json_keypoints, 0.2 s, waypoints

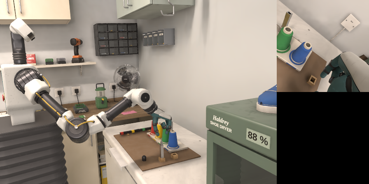R 543 -494 135, 1 -1 -100, 99 -15 1, 19, tips 15 23 124, 15 70 126, 6 44 74, -10 40 66, -22 39 59. Base. Camera -88 -1364 545, 49 85 -19, 86 -51 -4
{"arm": {"points": [542.4, -492.8, 255.3, 524.2, -490.8, 135.1, 562.6, -496.7, 135.5], "thumb": [15.0, 23.1, 124.4], "index": [15.0, 70.3, 125.8], "middle": [6.2, 43.6, 74.4], "ring": [-9.7, 40.1, 66.0], "little": [-21.6, 38.7, 59.3]}, "base": [0.0, 0.0, 0.000]}

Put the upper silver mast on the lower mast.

{"arm": {"points": [522.3, -510.7, 254.4, 503.8, -508.3, 134.3, 542.3, -514.3, 134.6], "thumb": [15.1, 23.0, 124.4], "index": [14.8, 70.5, 125.8], "middle": [6.3, 43.9, 73.7], "ring": [-9.8, 40.1, 65.7], "little": [-21.5, 38.7, 59.3]}, "base": [0.0, -0.1, 0.000]}
